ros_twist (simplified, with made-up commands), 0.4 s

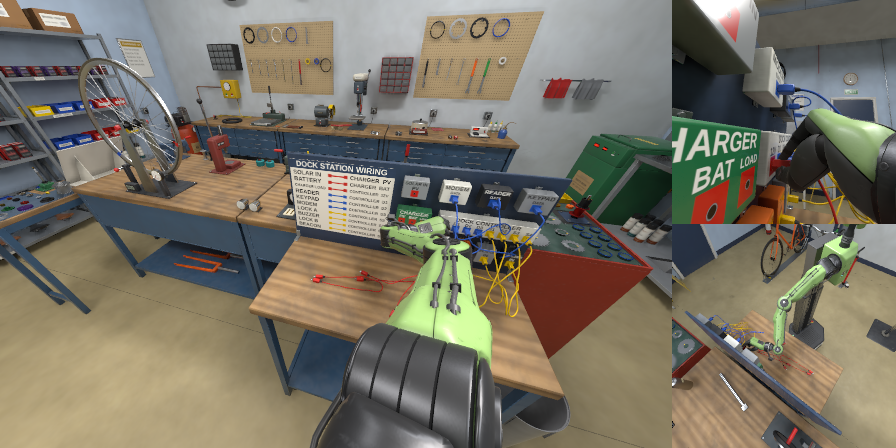R 84 -840 216, -43 -75 -50, -70 -8 71, 1, tips 12 36 123, 16 58 125, 7 46 62, -10 44 56. Base. Head -60 36. Camera 93 -71 703, 41 -71 -58, -86 -50 0

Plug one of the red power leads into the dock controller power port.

twist: {linear: {x: 0.004, y: -0.006, z: 0.002}, angular: {x: -0.01, y: -0.14, z: -0.06}}
gripper: {position: 0.000}
thumb: {thumb_x: 0.000, thumb_y: 0.000, thumb_z: 0.000}
index: {index_x: 0.000, index_y: 0.000, index_z: 0.000}
middle: {middle_x: 0.000, middle_y: 0.000, middle_z: 0.000}
ring: {ring_x: 0.000, ring_y: 0.000, ring_z: 0.000}
cmd_vel: {linear: {x: 0.000, y: 0.000}, angular: {z: 0.000}}
head: {pan: 0.00, tilt: 0.00}
